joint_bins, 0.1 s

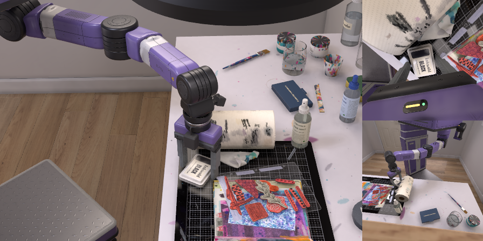R joints 66 92 85 37 -88 -95 61, 392 -701 25, 0 1 -100, 28 -96 -1, 80. Torso joints 174. Camera -251 -1388 950, 51 59 -63, 73 -68 -5

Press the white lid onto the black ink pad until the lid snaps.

128 132 131 130 123 126 126 185 128
